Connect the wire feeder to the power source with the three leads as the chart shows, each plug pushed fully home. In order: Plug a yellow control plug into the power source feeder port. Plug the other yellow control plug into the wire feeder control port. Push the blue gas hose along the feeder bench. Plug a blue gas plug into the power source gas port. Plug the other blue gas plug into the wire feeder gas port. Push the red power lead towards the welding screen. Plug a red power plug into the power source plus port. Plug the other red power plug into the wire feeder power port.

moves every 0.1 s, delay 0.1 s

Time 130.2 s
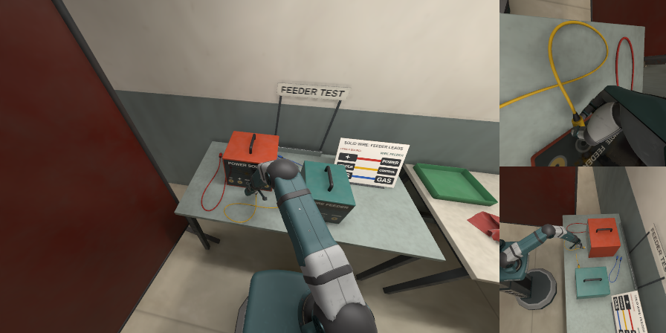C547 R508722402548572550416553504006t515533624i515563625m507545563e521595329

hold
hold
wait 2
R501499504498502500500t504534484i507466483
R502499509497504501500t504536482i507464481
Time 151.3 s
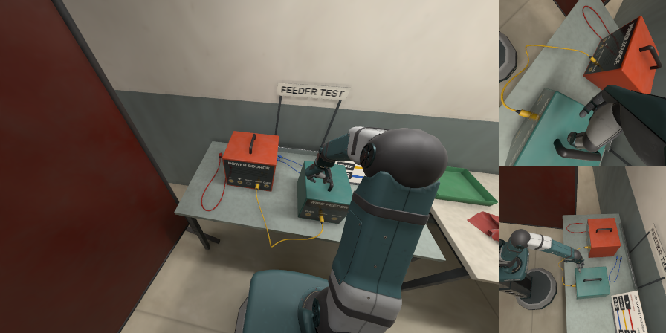C547 R582659379558582494435550557022t516521624i515572625m506543574e556549299

R502492531500512504500
R501495517500507502500
hold
hold
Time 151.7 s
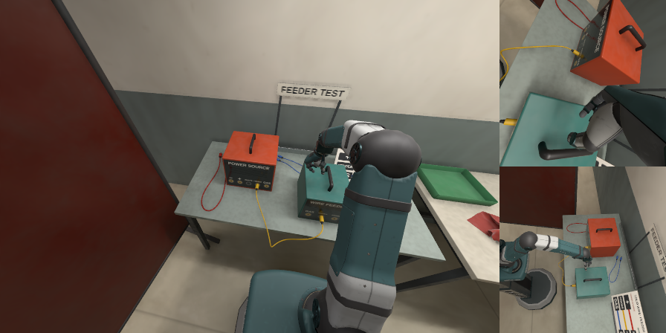C547 R582657387553584486441548564022t516521624i515572625m506543574e557553304

hold
B501500500
B508500500
B521500500
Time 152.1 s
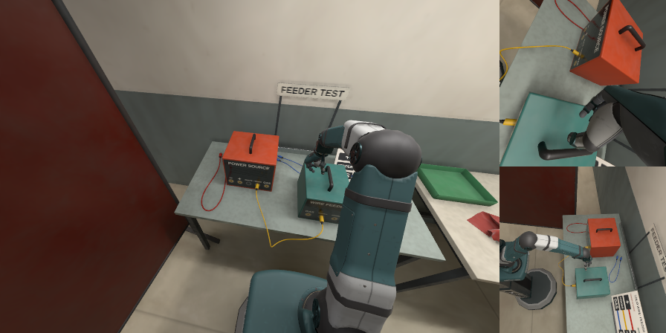C547 R583656387553584487440548565022t516521624i515572625m506543574e557553304

B535500500
B547500500
B556500499
B561500499
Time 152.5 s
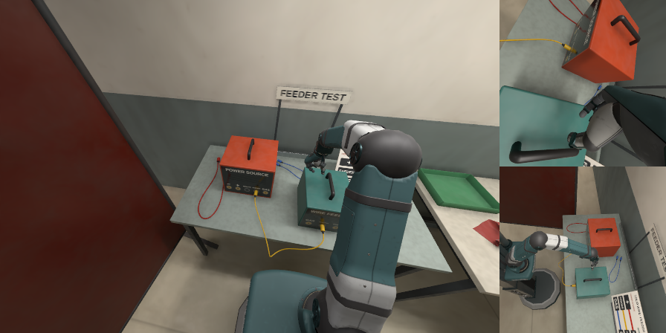C547 R582657387553584487440548565022t516521624i515572625m506543574e557553304

B561500499
B557500500
B549500500
B538500500
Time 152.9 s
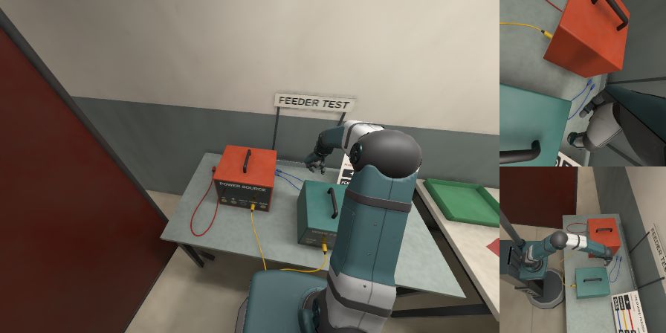C547 R582657387553584487440548564022t516521624i515572625m506543574e557553303

B524500500
hold
hold
hold
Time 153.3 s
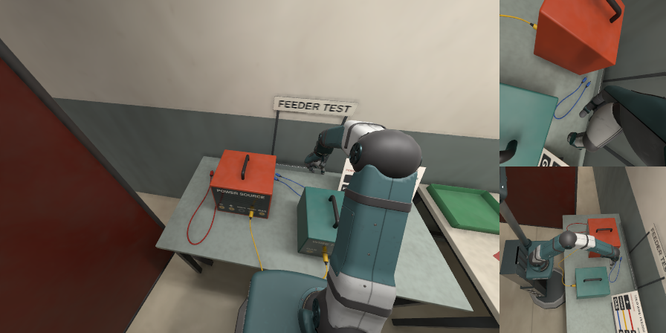C547 R582657387553584487440548564022t516521624i515572625m506543574e557553304

hold
hold
hold
hold
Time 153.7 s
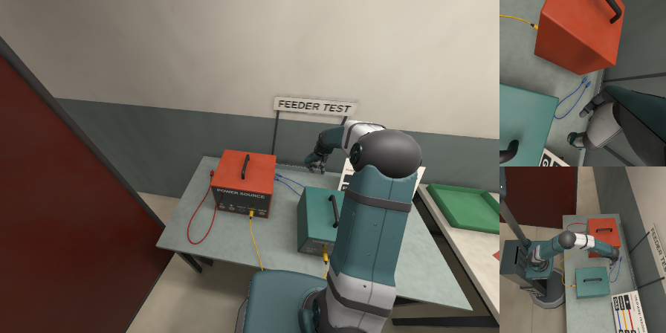C547 R582657387553584487440548565022t516521624i515572625m506543574e557553303

R501512505500504501500
R501526511499508503500
R502538517499512504500
R502545520499515504500
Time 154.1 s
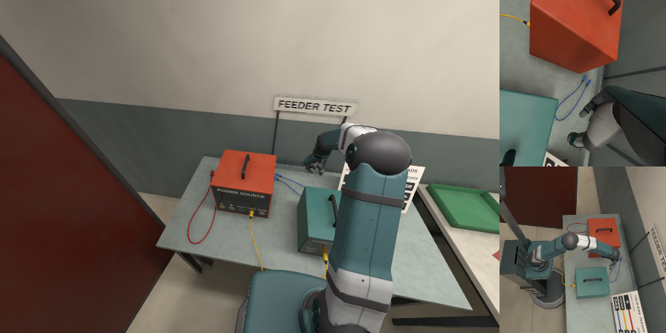C547 R583666390548585480446547570022t516521624i515572625m506543574e559559310

R502549521500517505500
R502550521500517505500
R502549521500516504500
R502549521500516504500
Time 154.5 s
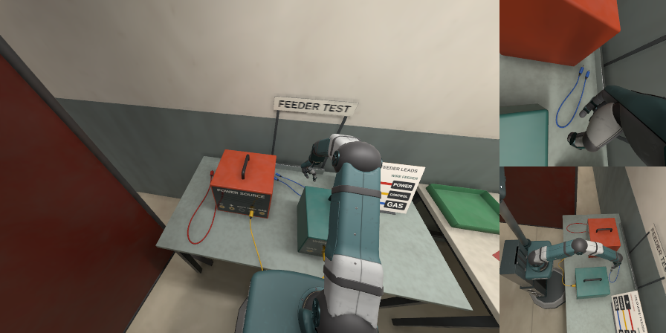C547 R583687399536588469461545581022t516521624i515572625m506543574e562577323

R502547520500516504500
R502543518500514503500
R502535515500511503500
R501527511500509502500
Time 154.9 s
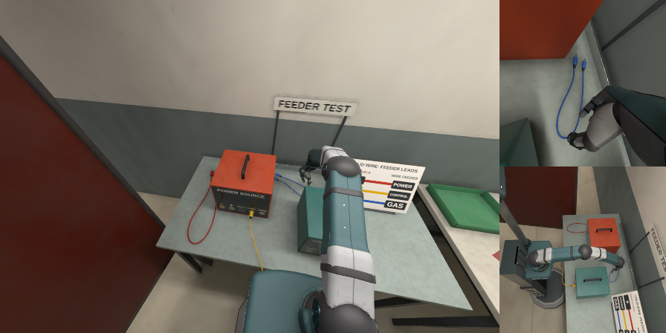C547 R584705406524589461476544586022t516521624i515572625m506543574e564597330

R500515506
R500505502501502500500
hold
hold
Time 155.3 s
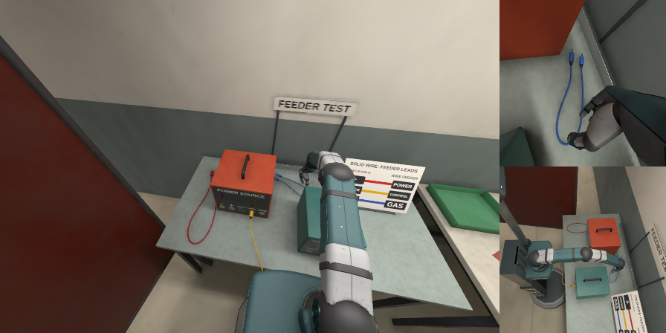C547 R584709408521589460480544588022t516521624i515572625m506543574e565602332

R500508501499500500500
R500517501
R500525501498500500500
R500529501497499501500
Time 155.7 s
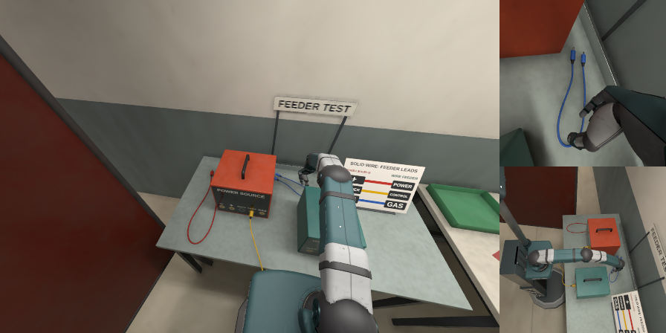C547 R584715408521589459480545587022t516521624i515572625m506543574e565608333

R500530501
R500528500499500500500
R500523500
R500519500500500500500
